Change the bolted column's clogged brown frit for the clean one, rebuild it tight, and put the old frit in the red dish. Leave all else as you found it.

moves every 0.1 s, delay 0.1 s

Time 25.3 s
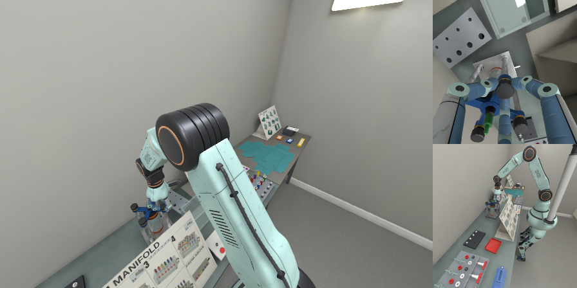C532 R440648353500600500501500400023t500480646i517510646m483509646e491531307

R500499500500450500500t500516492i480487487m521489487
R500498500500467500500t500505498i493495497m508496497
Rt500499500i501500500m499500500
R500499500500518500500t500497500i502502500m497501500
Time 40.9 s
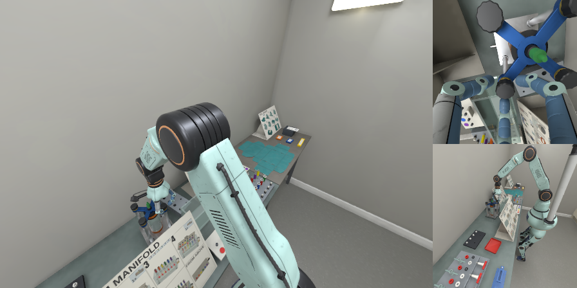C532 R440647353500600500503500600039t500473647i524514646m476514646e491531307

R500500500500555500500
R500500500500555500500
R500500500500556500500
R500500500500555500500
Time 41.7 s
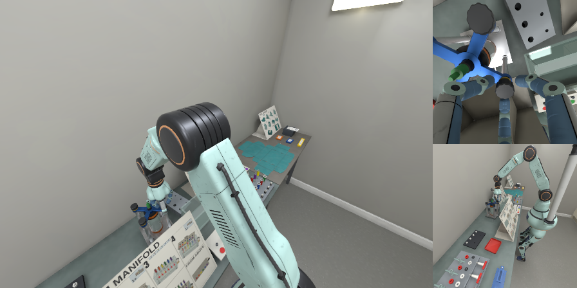C532 R440647353500600500599500487036t500475647i523513646m477513647e491531307

R500500500500532500500t500505500i496498500m504498500
R500500500500512500500t500505500i496498500m504498500
Rt500501500i496498500m504498500
Rt500500499i498499500m504498500
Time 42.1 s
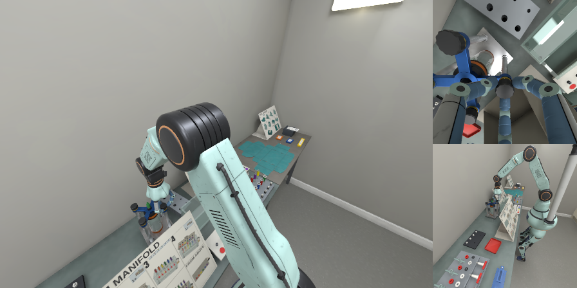C532 R440647353500600500586500450027t500479647i519511647m481511647e491531307

R500500500500495500500t500506497i494497497m506497497
R500500500500476500500t500512495i489493494m511493494
R500500500500456500500t500516494i484490491m516491491
R500500500500447500500
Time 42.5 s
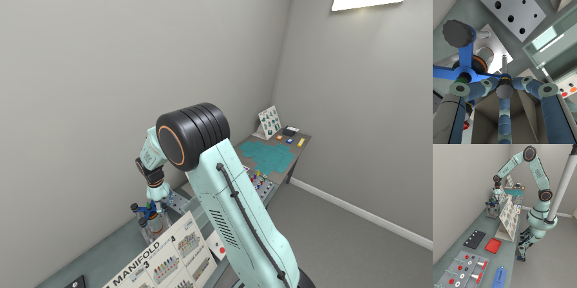C532 R440647353500600500596500472024t500480646i517511646m482510646e491531307

R501500500500445500500
R501500500500446501500
R501500500500446500500
R501500500500445500500
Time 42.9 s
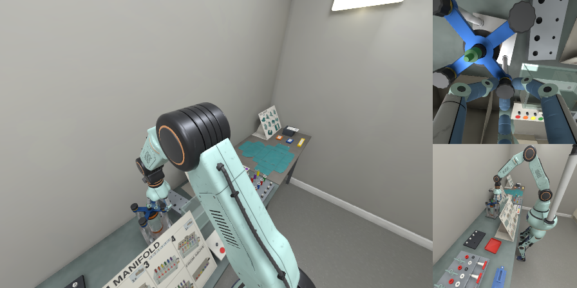C532 R440647353500600500586500552023t500481647i517511646m483510646e491531307

R500500500500445500500
R500500500500445500500
R500500500500445500500
R500500500500445500500t500513494i486489492
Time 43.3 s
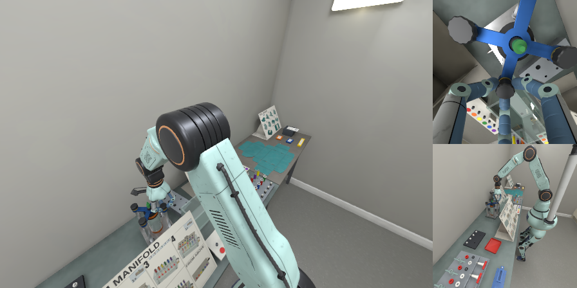C532 R440647353500600500520500598023t500481647i517511646m483510646e491531307

R500500500500445500500
R500500500500445500500
R500500500500445500500
R500500500500445500500
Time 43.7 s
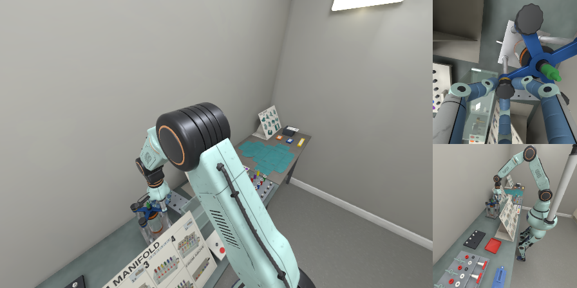C532 R440647353500600500441500581023t500481647i517511646m483510646e491531307

R500500500500445500500
R500500500500445500500
R500500500500445500500
R500500500500445500500
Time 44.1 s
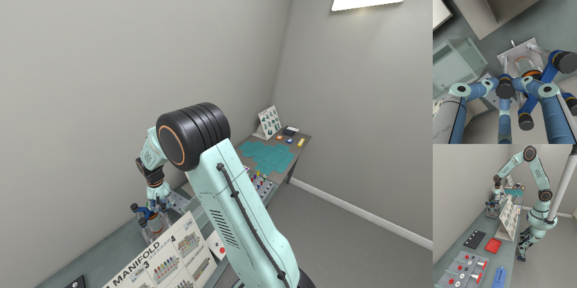C532 R440647353500600500401500511023t500481647i517511646m483510646e491531307

R500500500500445500500i486488491m516492491
R500500500500445500500
R500500500500445500500
R500500499500445500500
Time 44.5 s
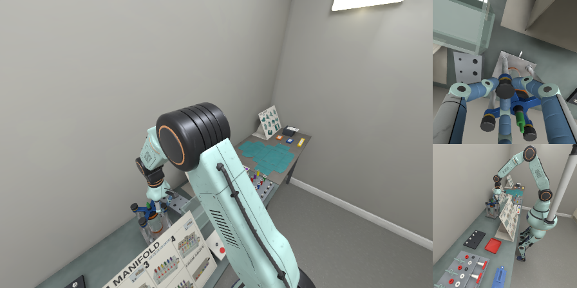C532 R440647353500600500425500434023t500481647i517511646m483510646e491531307

R500500499500445500500
R500500500500446500500
R500500500500445500500
R501500500500445500500
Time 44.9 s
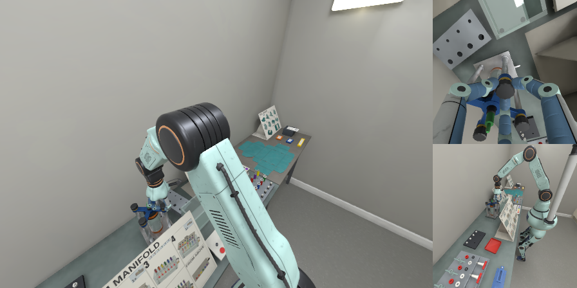C532 R440647353500600500498500400023t500481647i517510646m483510646e491531307

R501500500500448500500t500510496i489491494m512494494
R501500500500465500500t500503498i496497498m504498498
R501500500500488500500t500499500i501501500m499501500
R500500500500518500500t500497500i503502500m498502500
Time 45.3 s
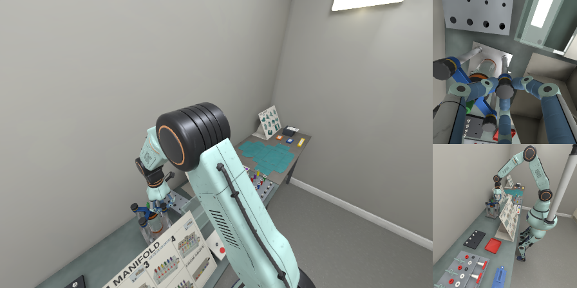C532 R440647353500600500557500418025t500480647i517511646m482510646e491531307

R500500500500543500500t500496500i505502500m496503500
R500500500500553500500t500493500i506503500m494503500
R500500500500555500500i504502500
R500500500500556500500t500497500m497501501
